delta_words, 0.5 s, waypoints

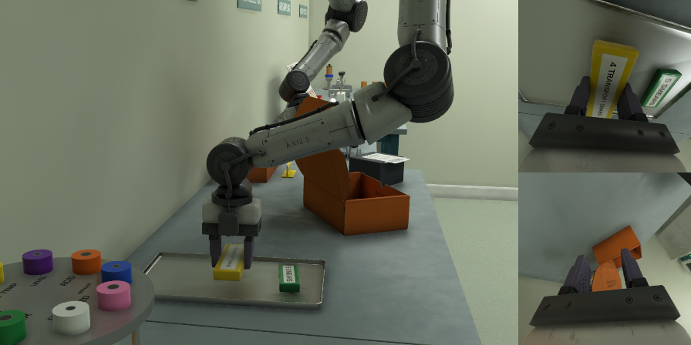R 138 300 1643, 23 81 -54, 97 -25 2, 50. L -46 389 1001, 0 100 0, 99 0 -11, 44. Base. Camera 432, 0 23 97, 100 0 0

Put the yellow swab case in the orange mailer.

R right 0 L right 182 up 57 away 34 tipnear 3 ccw 11 tipleft 3 close 4 B500500500
